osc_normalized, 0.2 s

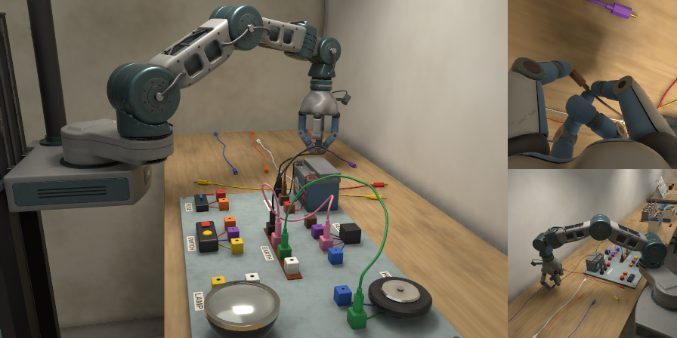R 624 114 908, -5 -9 -99, -39 -92 10, 10, tips 0 -52 159, 10 0 157, 0 -23 109, -10 0 157. Base. Camera 250 -1026 1247, 16 93 -32, 99 -17 1

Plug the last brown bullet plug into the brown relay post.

[-0.002, 0.001, 0.063, 0.000, 0.000, 0.000, 0.88, 0.000, 0.000, 0.000, 0.000, 0.000, 0.000, 0.000, 0.000, 0.000, 0.000, 0.000, 0.000, 0.000, 0.000, 0.000]
